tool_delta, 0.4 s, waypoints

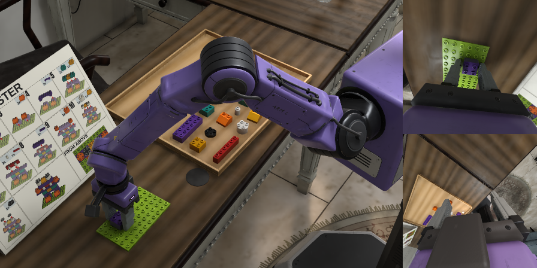R 306 767 1538, 0 100 0, 98 0 21, 94. L -187 1043 763, 0 100 -1, -83 0 55, 41. Camera 1069, 0 71 70, 100 0 0

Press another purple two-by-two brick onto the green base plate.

R500500500500500500500 L486497477499500500500
